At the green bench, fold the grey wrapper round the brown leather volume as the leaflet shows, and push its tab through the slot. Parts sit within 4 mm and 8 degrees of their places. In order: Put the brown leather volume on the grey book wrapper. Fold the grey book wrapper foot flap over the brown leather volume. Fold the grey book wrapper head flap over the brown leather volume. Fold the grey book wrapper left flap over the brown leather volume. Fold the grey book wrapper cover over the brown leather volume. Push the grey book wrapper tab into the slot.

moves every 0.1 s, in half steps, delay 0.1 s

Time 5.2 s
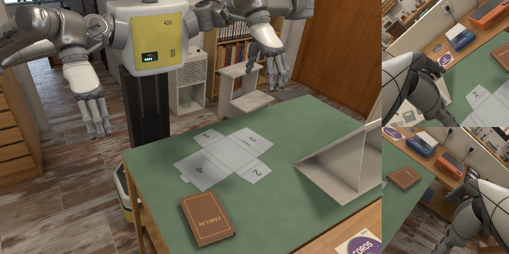C536 R439597387500600500547500412104t509490633i525612635m507613635r489613631e349576427 L548584422500600500453500588104t509510633i525388635m507387635r489387631e599550512

B514450502
L504498507 B512460501
B509470501
B506483500
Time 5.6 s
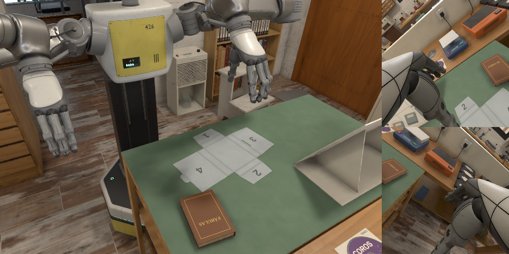C536 R425597372500600500547500412104t509490633i525612635m507613635r489613631e335576411 L534584409500600500453500588104t509510633i525388635m507387635r489387631e584550498

hold
hold
hold
hold
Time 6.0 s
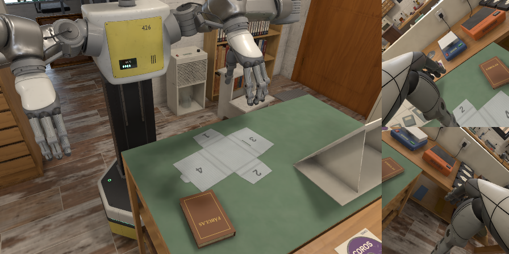C536 R424597371500600500547500412104t509490633i525612635m507613635r489613631e332576407 L533584407500600500453500588104t509510633i525388635m507387635r489387631e581550495

hold
hold
hold
hold
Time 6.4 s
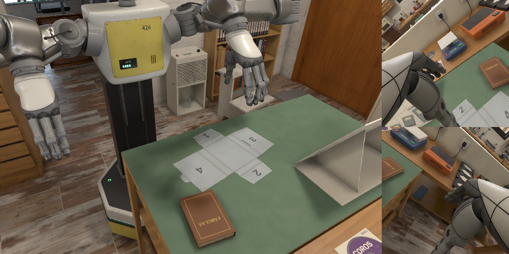C536 R424597370500600500547500412104t509490633i525612635m507613635r489613631e331576408 L532584406500600500453500588104t509510633i525388635m507387635r489387631e581550494

hold
Lt500503499i500496498m500499499
Lt499511495i500486493m500491495r500496498
Lt498521489i500474484m500485491r500486492
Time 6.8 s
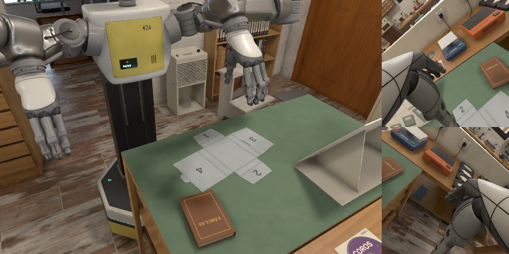C536 R424597371500600500547500412104t509490633i525612635m507613635r489613631e331576408 L532584407500600500453500588104t509511633i525386634m507387635r489387631e581550494

Lt497524485i500476481m500477484r500476484
Lt498519487i500483484m500480484r500477482
Lr500487488
Lm500492492r500494494
